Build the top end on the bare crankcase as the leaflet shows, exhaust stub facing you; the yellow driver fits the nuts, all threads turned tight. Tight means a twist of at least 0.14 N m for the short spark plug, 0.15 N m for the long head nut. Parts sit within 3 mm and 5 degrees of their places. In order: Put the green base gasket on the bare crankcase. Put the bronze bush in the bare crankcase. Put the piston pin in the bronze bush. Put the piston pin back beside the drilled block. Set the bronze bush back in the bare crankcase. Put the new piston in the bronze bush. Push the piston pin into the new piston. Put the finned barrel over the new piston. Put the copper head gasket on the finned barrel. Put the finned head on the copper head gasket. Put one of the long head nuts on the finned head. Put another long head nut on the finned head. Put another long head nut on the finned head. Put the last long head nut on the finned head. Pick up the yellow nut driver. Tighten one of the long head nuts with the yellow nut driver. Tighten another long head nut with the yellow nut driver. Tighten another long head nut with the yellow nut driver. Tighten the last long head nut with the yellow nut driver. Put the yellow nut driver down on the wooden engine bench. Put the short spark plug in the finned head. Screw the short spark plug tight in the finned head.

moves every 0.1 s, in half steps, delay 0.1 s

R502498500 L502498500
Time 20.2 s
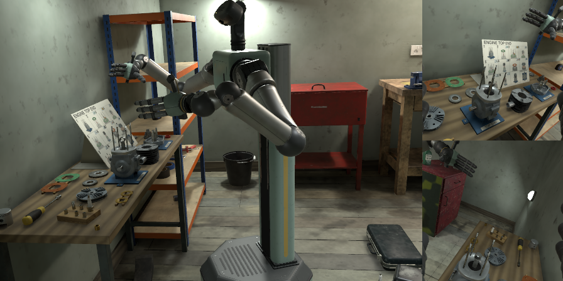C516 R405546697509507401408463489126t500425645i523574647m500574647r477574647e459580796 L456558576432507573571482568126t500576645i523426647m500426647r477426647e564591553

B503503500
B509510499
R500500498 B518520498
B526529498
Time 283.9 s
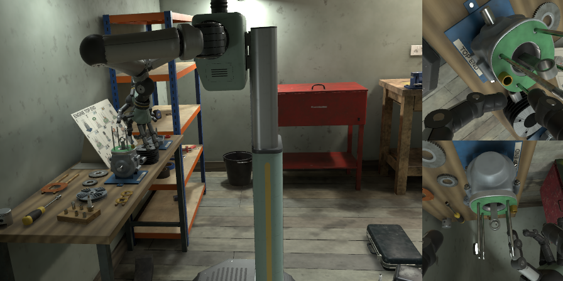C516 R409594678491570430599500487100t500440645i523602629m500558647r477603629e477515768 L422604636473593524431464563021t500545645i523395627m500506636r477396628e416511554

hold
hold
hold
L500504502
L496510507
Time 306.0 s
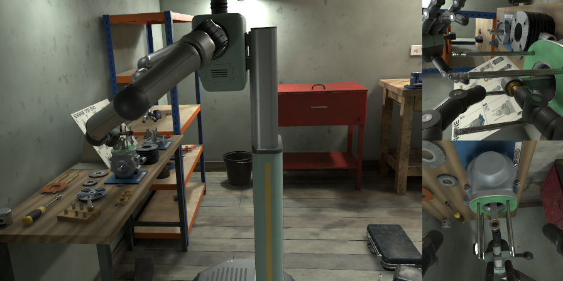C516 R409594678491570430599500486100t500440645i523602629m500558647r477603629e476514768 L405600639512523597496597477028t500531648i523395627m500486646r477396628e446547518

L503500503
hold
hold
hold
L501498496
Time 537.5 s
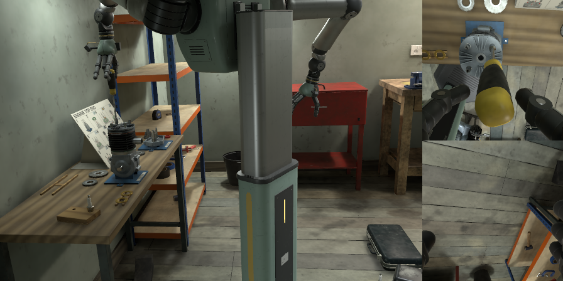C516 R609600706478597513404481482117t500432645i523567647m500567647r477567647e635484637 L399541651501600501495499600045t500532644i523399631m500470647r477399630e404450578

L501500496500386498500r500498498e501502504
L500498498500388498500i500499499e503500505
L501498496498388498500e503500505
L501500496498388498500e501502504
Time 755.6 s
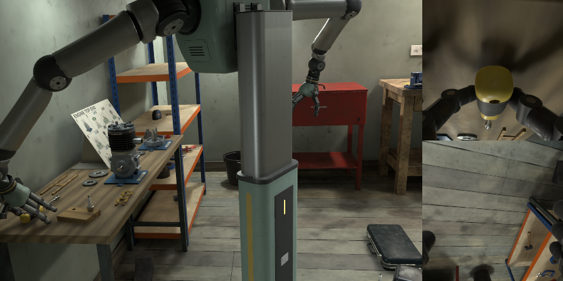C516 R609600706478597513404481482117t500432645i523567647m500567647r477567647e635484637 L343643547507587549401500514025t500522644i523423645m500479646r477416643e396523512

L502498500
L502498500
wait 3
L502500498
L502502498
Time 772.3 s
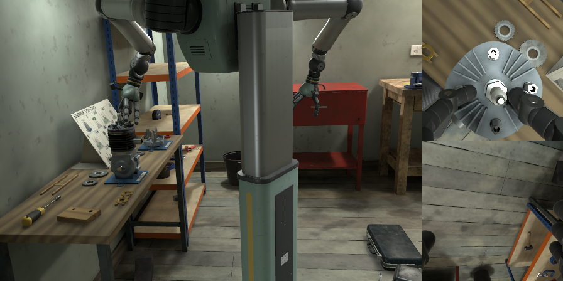C516 R609600706478597513404481482117t500432645i523567647m500567647r477567647e635484636 L406585644471592473431499572031t500525645i523398629m500476647r477398629e418477604

L496496499514394491500e486518491
L497496497515394495500e472510477
L495496495515394499500
L495496493514392501500e446516449
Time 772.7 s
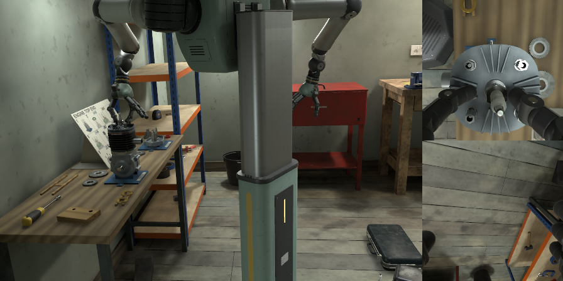C516 R609600706478597513404481482117t500432645i523567647m500567647r477567647e635484636 L406585644499596471400499500031t500525645i523398629m500476647r477398629e411480599

L496498491515394505500e442506438
L495498493513394507500e443504434
L499498494512394509500
L501498494510394510500
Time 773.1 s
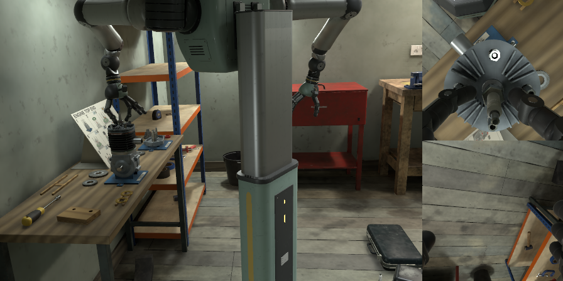C516 R609600706478597513404481482117t500432645i523567647m500567647r477567647e635484636 L405585644513598487431499427031t500525645i523398629m500476647r477398629e399482584

L501498494507392514500e467524446
L499498496503392515500
L501498496501392515500e490508481
L503500497499402512500e498494498
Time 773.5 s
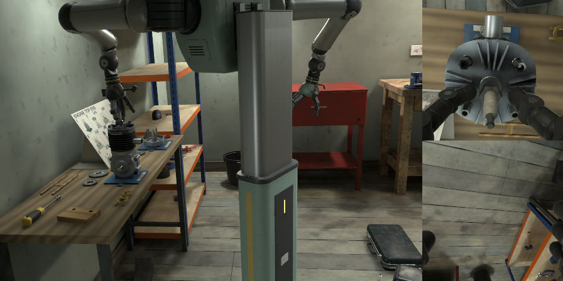C516 R610600706478597513404481482117t500432645i523567647m500567647r477567647e635484637 L406585643507600499506499400031t500525645i523398629m500476647r477398629e394486575

L502498498498424510500e502486509
L502498498499452506500e506482512
L501498496499478504500
hold
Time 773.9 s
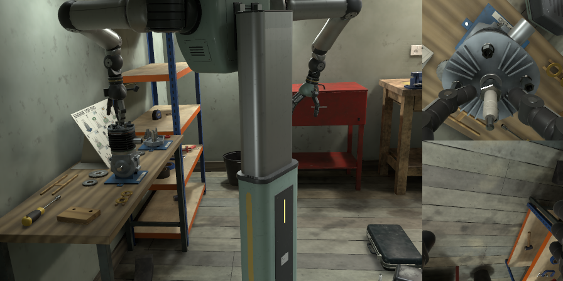C516 R610600706478597513404480482117t500432645i523567647m500567647r477567647e635484637 L406585643500600500552500415031t500525645i523398629m500476647r477398629e394483577

hold
hold
hold
hold
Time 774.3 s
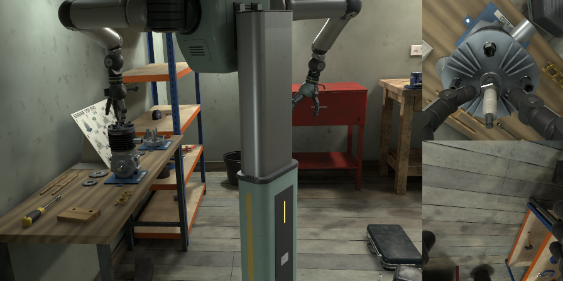C516 R610600706478597513404481482117t500432645i523567647m500567647r477567647e635484637 L406585643500600500553500415031t500525645i523398629m500476647r477398629e394483577

hold
L501498496
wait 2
L498502498500504500500t500498500m500501500
L498506500500508500500t500494500m500505500
L500504500500516500500
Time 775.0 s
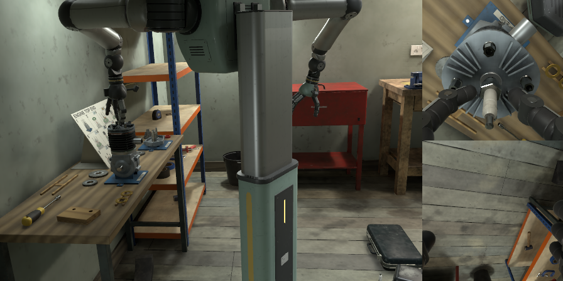C516 R609600706478597513404481482117t500432645i523567647m500567647r477567647e635484637 L406585643500600500550500414028t500523645i523398629m500477647r477398629e395483577

L500500498500530500500t500494500m500505500
L501498496500560500500t500494500m500505500
L501498496500590500500t500498499m500502499e505478507
L498498498502604500500t500494497i500502502m500511496r500502502
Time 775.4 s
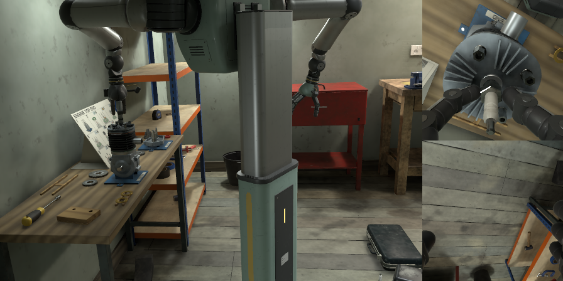C516 R609600706478597513404481482117t500432645i523567647m500567647r477567647e635484637 L406586644500600500509500400020t500518645i523398629m500481647r477398629e395481578

L500498498500606500500t500489495i500506505m500519492r500505504e510472512
L500500498500606500500t500485494m500523490r500506505
L500498498500606500500i500506505m500521491r500506505e513466513
L500498498500606500500t500485494i500506505m500521491r500506505
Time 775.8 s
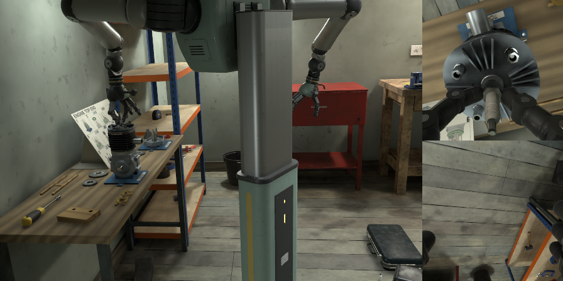C516 R609600706478597513404481482117t500432645i523567647m500567647r477567647e635484637 L405586644500600500435500424015t500517644i523403634m500484645r477403634e397474580

L500498498500606500500i500507505r500507505e510482510
L500498498500606500500i500507505r500507504e505490505
L500498498502606500500r500507504e502498502
L501498496500606500500i500505503r500507504e500500500
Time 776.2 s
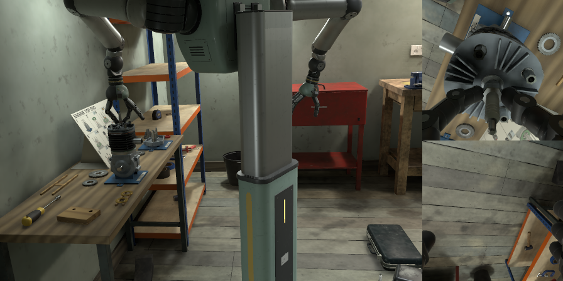C516 R609600706478597513404481482117t500432645i523567647m500567647r477567647e635484637 L405586644500600500400500494015t500517644i523411640m500484646r477412639e398471581

L503498497500606500500i500503502r500507504e502500502
L502498498500608500500i500503502r500507504e502502502
L502498498500608500500i500502501r500507503e502500502
L503498497502606500500e500500500
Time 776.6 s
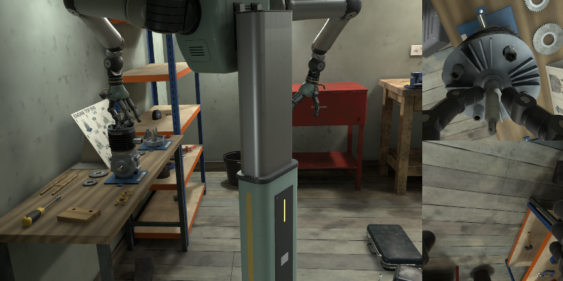C516 R609600706478597513404481482117t500432645i523567647m500567647r477567647e635484637 L405586644501600500427501568015t500517644i523414642m500484646r477420644e399472582

L503498497502606500500e502500502
L503498497500606502500i500501501e502500502
L503498497500608502500i500502501e501506504
L503498497500606500500i500501500
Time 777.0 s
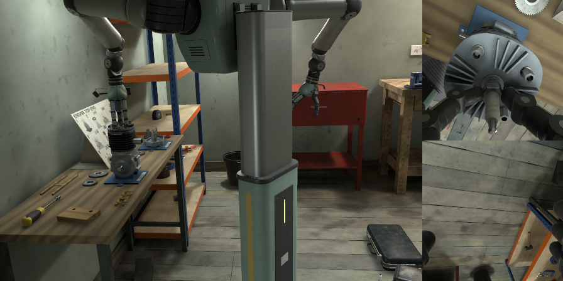C516 R609600706478597513404481482117t500432645i523567647m500567647r477567647e635484636 L405586644500600500498500600015t500517644i523415643m500484646r477422645e398472582

L501498496500606500500i500498499e500500500
L501498496500606500500i500501500e500502500
L501498496500606500500e500502500
L501498496500606500500i500500499e500500500
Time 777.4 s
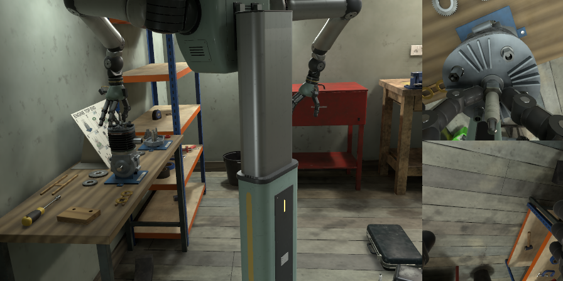C516 R609600706478597513404481482117t500432645i523567647m500567647r477567647e635484636 L405586644500600500570500571015t500517644i523417643m500484646r477422645e399471582

L501498496500608500500i500502501e502498502
L501498496500606500500i500504502
L501498496502604500500
L501498496502590500500
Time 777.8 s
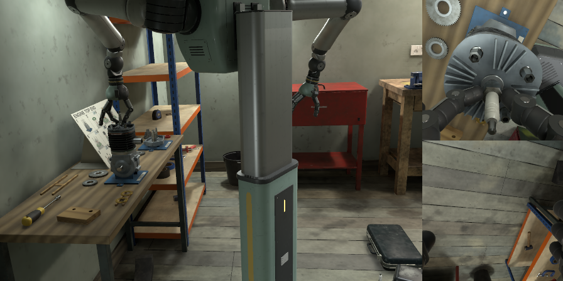C516 R609600706478597513404481482117t500432645i523567647m500567647r477567647e635484636 L405586644500600500600500500015t500517644i523420645m500484646r477422645e400469583

L500498498500574500500
L502498498500566500500e533460528
L500498498500544500500e537456529
hold
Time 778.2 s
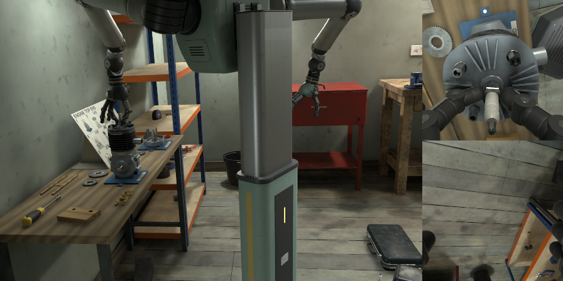C516 R609600706478597513404481482117t500432645i523567647m500567647r477567647e635484637 L405586644500600500589500454015t500517644i523421645m500484646r477422645e405461587

L500498498500502500500
hold
Lt500487495i500501500m500519492
L500498498502496500500t500495498m500508497
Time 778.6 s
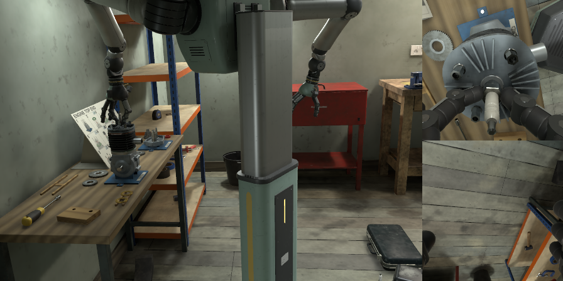C516 R609600706478597513404481482117t500432645i523567647m500567647r477567647e635484636 L405586643500600500588500453015t500517644i523422645m500484646r477422645e406461588

L500498498502492500500t500501500i500499500m500500501
L500498498502486500500i500499500m500499500
L500498498500480500500t500501500
L501500496500464500500m500499500
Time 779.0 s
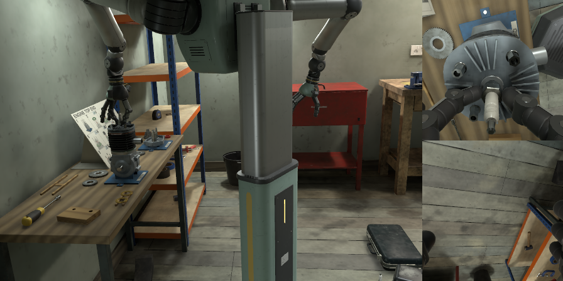C516 R610600706478597513404481482117t500432645i523567647m500567647r477567647e635484636 L406586644500600500593500462019t500518645i523421645m500482646r477422645e405461587

L499500496500444498500t500503500i500499499m500498500r500498499
L499498496500420498500t500506500i500493496m500495500r500493497e474534480
L499498496500398500500t500507500i500486492m500494500r500487493e465558474
L499498496500386500500i500486492m500496500r500482490
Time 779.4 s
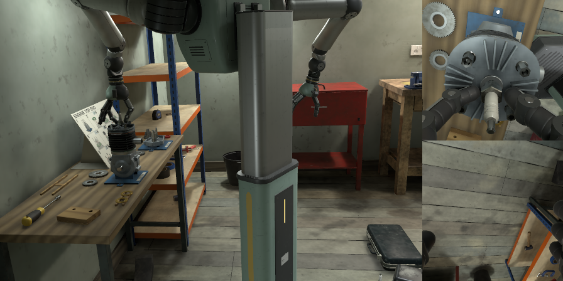C516 R610600706478597513404480482117t500432645i523567647m500567647r477567647e635484636 L406586644500600500598500520028t500523645i523415642m500478646r477416642e400469582

L499500496500384498500t500502500i500487491m500499500r500484490
L502498498500384498500i500490492r500489492
L503498497500384500500i500492493r500494495
L501498496500384500500
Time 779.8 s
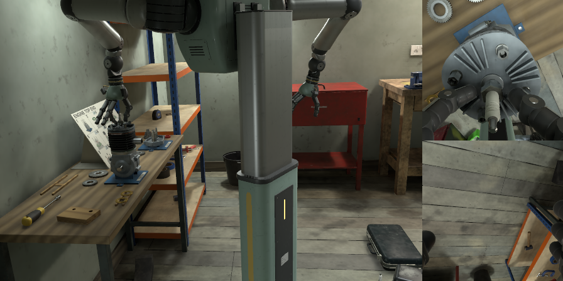C516 R610600706478597513404481482117t500432645i523567647m500567647r477567647e635484637 L406586644500600501548499588032t500525645i523401632m500476646r477400632e396477579

L499498496500382500500i500497497e497524497
L498498498500384498500
L500498498500382498500r500499499
L501498496500382500500
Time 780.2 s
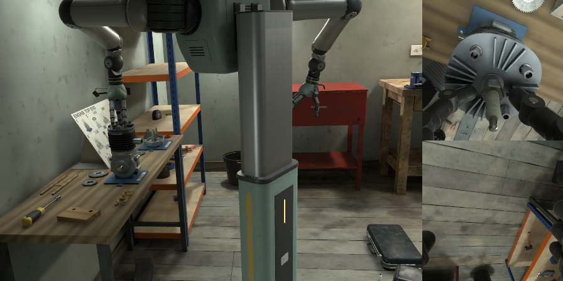C516 R609600706478597513404481482117t500432645i523567647m500567647r477567647e635484636 L405586644500600501462500592031t500525645i523398629m500476646r477398630e394483577

L501498496500384500500e498520498
Re499498504 L500498498500384498500e502502502
L500498498500384498500e502500502
L502498498500382500500e503500505
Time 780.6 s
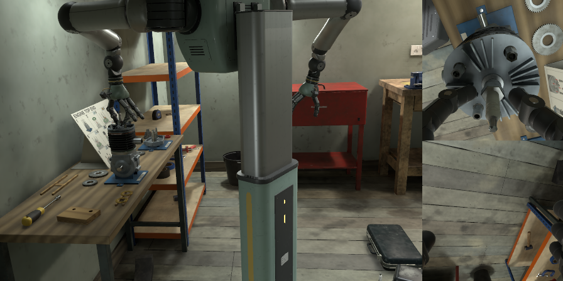C516 R610600706478597513404481482117t500432645i523567647m500567647r477567647e635484637 L405585644500600501405500530031t500525645i523398629m500476646r477399630e394485576

Re500502500 L501498496500382500500e503498505
L501498496500382498500
L498496498500382498500e500500502
Re500500502 L501500496500384498500e505486507
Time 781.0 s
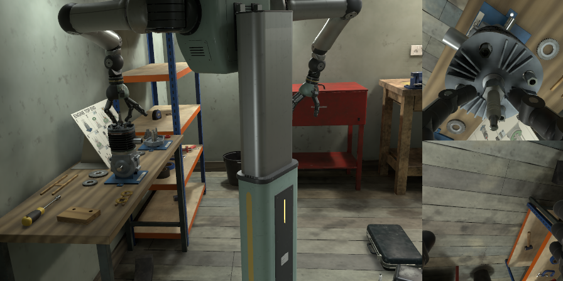C516 R609600706478597513404481482117t500432645i523567647m500567647r477567647e635484637 L406585644500600500417501445031t500525645i523398629m500476646r477399630e394486576

L500498498500382500500
L503498497500384500500e502502502
L501498496500382498500e500500500
L500496498500384498500e502496502
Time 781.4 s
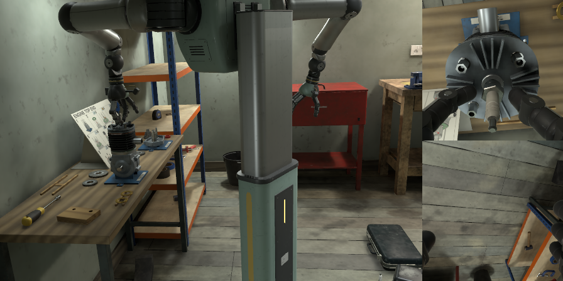C516 R610600706478597513404481482117t500432645i523567647m500567647r477567647e635484637 L406585644500600500490500401031t500525645i523398629m500476646r477399630e394485576

L498498498500382500500e501502504
L500498498500382500500
L501498496500386498500e497520497
L501500494500424500500
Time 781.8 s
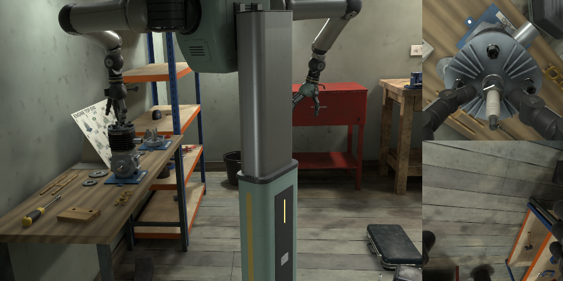C516 R610600706478597513404481482117t500432645i523567647m500567647r477567647e635484637 L406585644500600500570500429031t500525645i523398629m500476646r477399630e394488576

L500498498500470500500e503496505
hold
hold
L499504494502504500500m500501500
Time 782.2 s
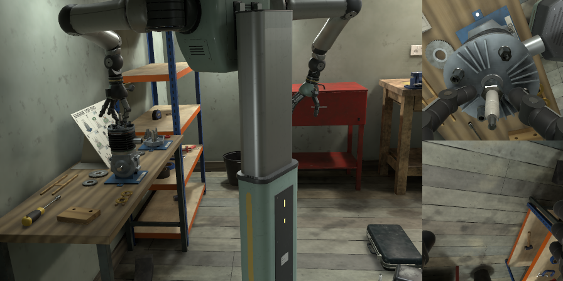C516 R610600706478597513404481482117t500432645i523567647m500567647r477567647e635484637 L406585644500600500579500439031t500525645i523398629m500476646r477399630e394487576

L497506493502510500500t500496500m500504500
L497504493500518500500m500505500
L499500496500528500500t500496500m500505500
L500498498500558502500t500496500m500505500
